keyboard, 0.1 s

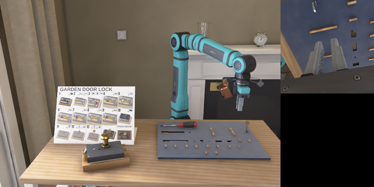R 489 517 1223, -1 100 0, -5 0 -100, 15. Camera 681, -1 33 94, 100 3 0

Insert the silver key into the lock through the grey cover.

> d11 f13 w3
